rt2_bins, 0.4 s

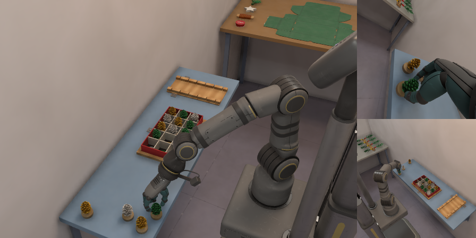R 351 288 46, 0 -1 -100, 60 80 -1, 18, tips 13 18 104, 12 60 105, 5 36 62. Base. Camera 13 876 966, 31 -69 -65, -91 -41 0

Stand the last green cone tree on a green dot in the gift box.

0 128 128 127 128 128 128 218 129 130 127 129 124 127 128 128 128 128 128 128
